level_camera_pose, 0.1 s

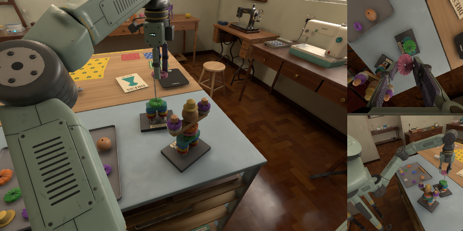R -47 237 518, 0 100 0, 21 0 98, 40. Base. Camera 1338, 0 64 77, 100 0 0
R488559380500600500521500598040 B500500500

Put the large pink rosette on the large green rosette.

R485560383500600500521500598036
